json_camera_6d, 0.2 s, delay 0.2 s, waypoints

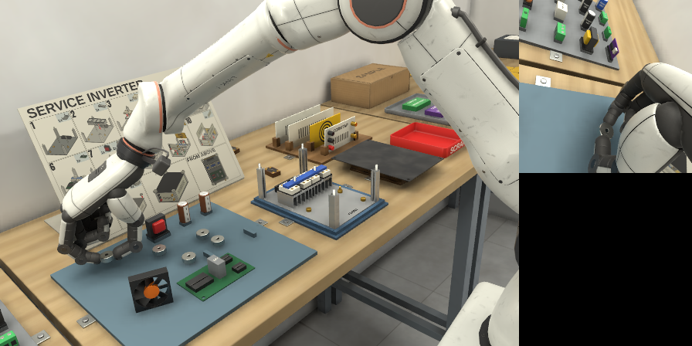R -269 155 888, 7 90 42, -97 17 -20, 6, tips 25 46 154, 25 86 156, 9 61 96, -14 57 86, -30 57 78. Base. Camera 512, -7 -90 -42
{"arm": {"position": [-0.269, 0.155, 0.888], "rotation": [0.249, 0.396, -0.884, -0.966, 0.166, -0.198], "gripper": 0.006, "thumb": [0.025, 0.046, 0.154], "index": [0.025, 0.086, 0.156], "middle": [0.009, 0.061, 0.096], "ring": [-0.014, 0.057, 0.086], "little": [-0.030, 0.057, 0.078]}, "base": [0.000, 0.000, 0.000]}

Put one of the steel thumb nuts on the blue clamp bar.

{"arm": {"position": [-0.220, 0.128, 0.911], "rotation": [0.243, 0.393, -0.887, -0.967, 0.169, -0.190], "gripper": 0.000, "thumb": [0.025, 0.052, 0.152], "index": [0.026, 0.080, 0.154], "middle": [0.009, 0.061, 0.093], "ring": [-0.014, 0.058, 0.082], "little": [-0.030, 0.058, 0.075]}, "base": [0.000, 0.000, 0.000]}
